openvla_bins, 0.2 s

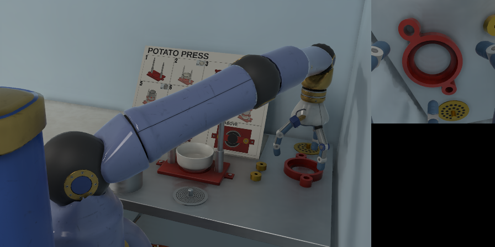R 311 79 1050, -3 93 37, -35 -35 87, 120, tips 0 -68 147, 59 34 147, -59 34 147. Base. Camera 510, 3 -93 -37

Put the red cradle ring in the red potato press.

132 139 137 127 129 126 192 128 136 129 122 125 129 134 125 129 128 128 128
